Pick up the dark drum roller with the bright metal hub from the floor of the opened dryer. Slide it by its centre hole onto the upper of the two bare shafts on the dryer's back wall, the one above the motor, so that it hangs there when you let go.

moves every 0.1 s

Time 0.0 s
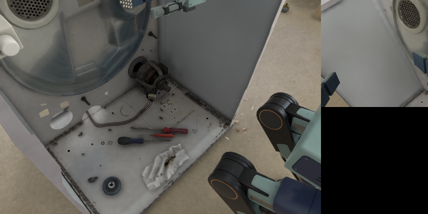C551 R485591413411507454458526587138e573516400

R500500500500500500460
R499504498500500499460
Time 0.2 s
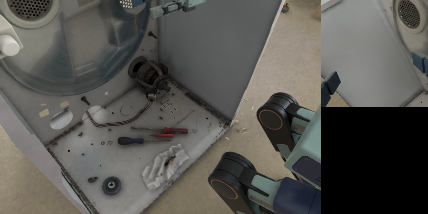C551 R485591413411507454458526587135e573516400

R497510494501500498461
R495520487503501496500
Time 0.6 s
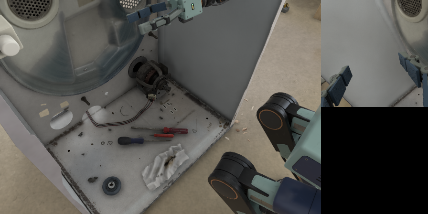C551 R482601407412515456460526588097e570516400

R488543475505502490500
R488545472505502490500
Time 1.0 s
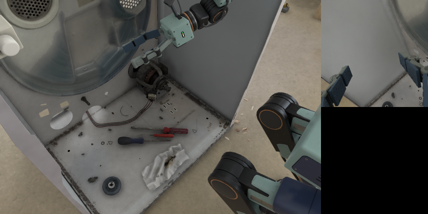C551 R477621395414531460466523591097e563519398

R489545473506501490500
R488545474506501490500e475510491
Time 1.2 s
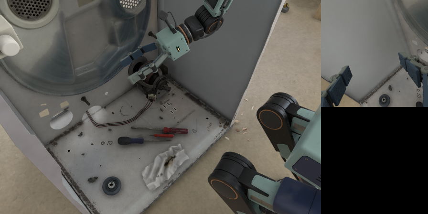C551 R474631390416538462468522592097e558522397

R488545473506502489500
R489545474505502489500
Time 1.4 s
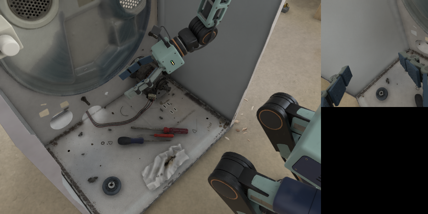C551 R472641384419546465471520594097e553524395

R489546474505501490500
R489546475506501490500
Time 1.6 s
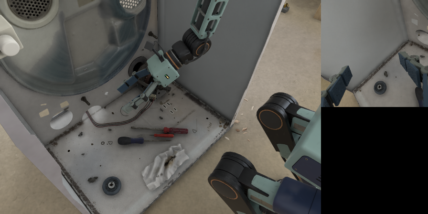C551 R469651379422553467473519594097e547528393

R489546475506502490500
R489546475506502490500
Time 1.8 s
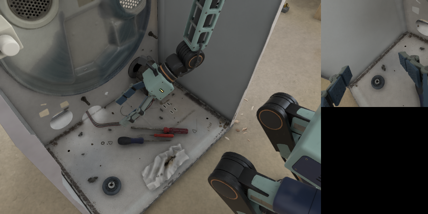C551 R467661373425560471476516596096e542533391

R490547475506501490500
R490546475506501490500
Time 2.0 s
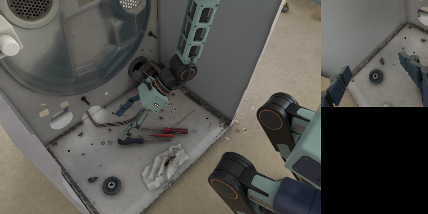C551 R464671368430566474477514596096e536539387

R490546476506502490500
R490547476506502490500
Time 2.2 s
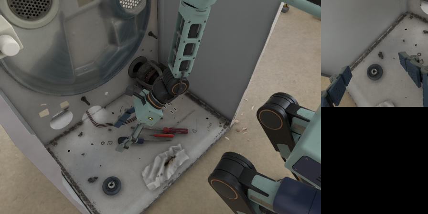C551 R462681362435572478479511597097e530544381

R491546477506502490500
R491547477506501490500
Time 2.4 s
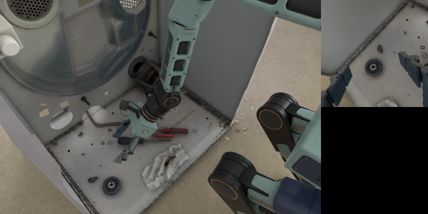C551 R460689358438576480481510598097e524551374

R490547478506501490500
R491548479506502490500
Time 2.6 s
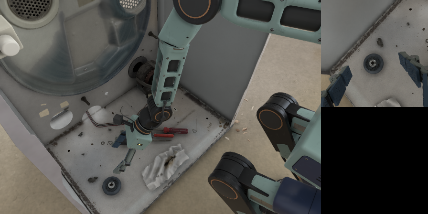C551 R457702352446583485482506598097e519558366

R491547479506502490500
R492543481505501491500
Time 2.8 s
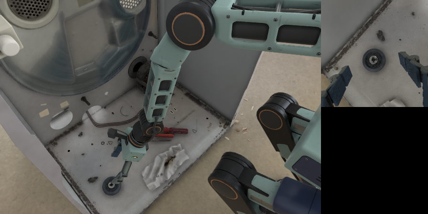C551 R455712348452587489483504599097e515566358

R493537485505501493500
R495528489504501495500
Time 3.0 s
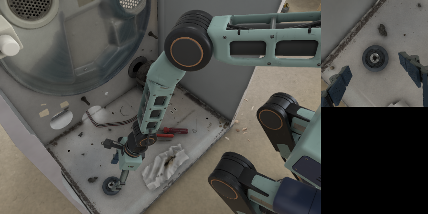C551 R454720344456589492484501599097e514573351

R497518492502501496500
R498509496
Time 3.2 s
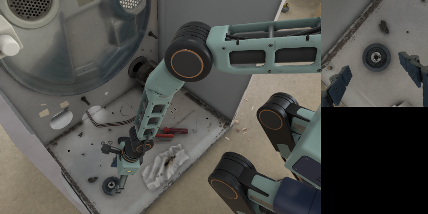C551 R454723343458591493485501599097e514577348

R499504499501500500500
R500501500501500500500
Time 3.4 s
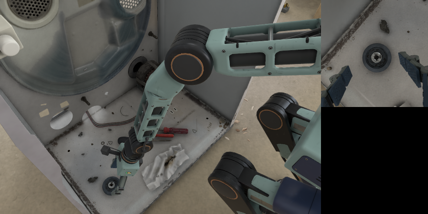C551 R453723343458591493485500599097e514578347

hold
hold
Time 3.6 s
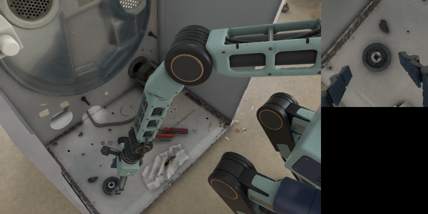C551 R453723343459591494485500599096e514578346

R498503500
R495508500
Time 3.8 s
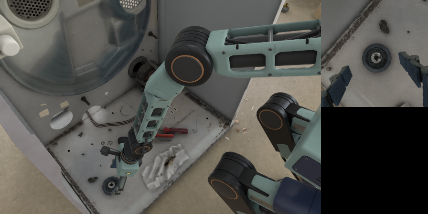C551 R453724343459591494485500599096e514579347

R492517499
R489525499
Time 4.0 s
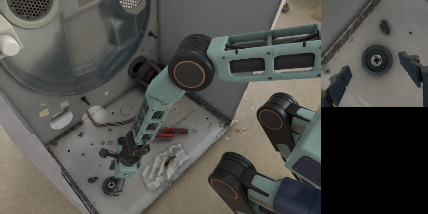C551 R451729343459591494485500599097e516584347

R490528498
R492525499
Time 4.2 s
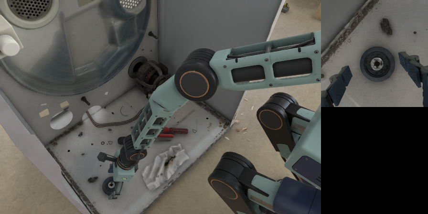C551 R449733342459591494485500599097e520593348

R495519500
R497512500
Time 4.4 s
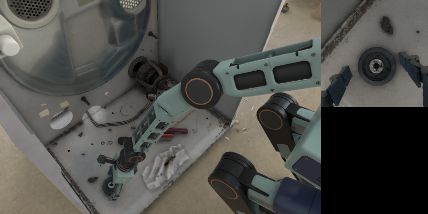C551 R448738342459591494485500599097e524600348

R498506500
R500503500
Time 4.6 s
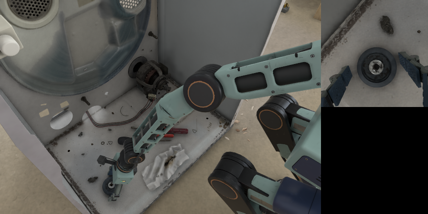C551 R448739342459591494485500599097e526603348

hold
hold
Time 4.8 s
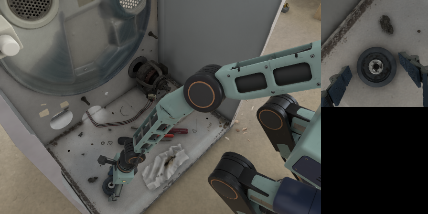C551 R448740342459591494485500599097e526603348

R499500500500500500460
R500500500500500500460
